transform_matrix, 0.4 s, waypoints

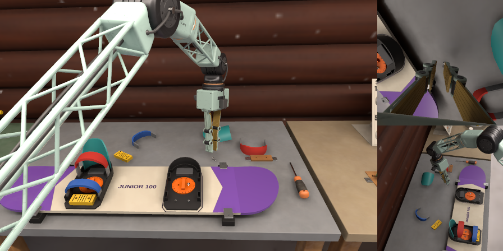R 831 -410 69, -28 2 -96, 76 -61 -23, 21. Camera -92 -367 717, 86 5 -51, 4 -100 -3
matrix: 0.588 0.760 -0.276 0.831 0.795 -0.607 0.022 -0.410 -0.150 -0.232 -0.961 0.069; gripper: 0.021

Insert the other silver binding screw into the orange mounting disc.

matrix: 0.407 0.700 -0.587 0.834 0.646 -0.675 -0.356 -0.408 -0.645 -0.235 -0.727 0.069
